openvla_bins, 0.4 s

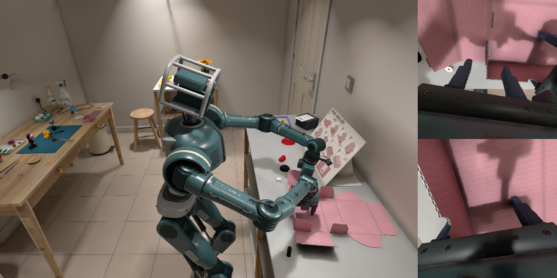R 424 336 1232, 9 75 66, 99 2 -16, 87. L 447 202 1292, -13 83 54, -31 48 -82, 56. Base. Camera 935, -5 -87 -49

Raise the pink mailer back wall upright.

128 128 128 128 128 128 195 148 126 124 126 216 161 210 128 128 128
